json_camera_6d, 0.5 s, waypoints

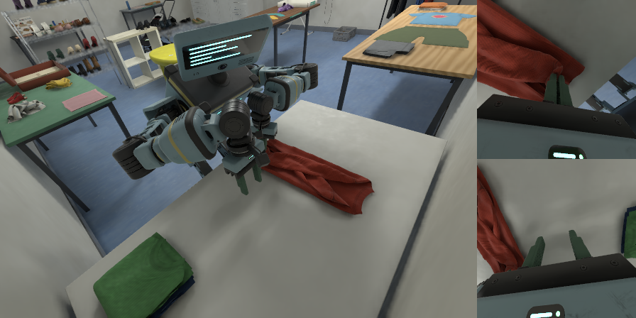R 36 70 618, 21 77 60, -68 56 -48, 49. L 101 -44 909, 12 73 67, -92 -18 36, 3. Base. Camera 669, -12 -73 -67
{"right": {"position": [0.036, 0.070, 0.618], "rotation": [0.707, 0.303, -0.639, -0.675, 0.558, -0.483], "gripper": 0.049}, "left": {"position": [0.101, -0.044, 0.909], "rotation": [-0.383, 0.657, -0.649, -0.916, -0.180, 0.358], "gripper": 0.003}, "base": [0.000, 0.000, 0.000]}

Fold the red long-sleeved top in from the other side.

{"right": {"position": [0.036, 0.070, 0.618], "rotation": [0.707, 0.303, -0.638, -0.675, 0.558, -0.483], "gripper": 0.049}, "left": {"position": [0.100, -0.021, 0.945], "rotation": [-0.411, 0.651, -0.638, -0.904, -0.201, 0.378], "gripper": 0.004}, "base": [0.000, 0.000, 0.000]}
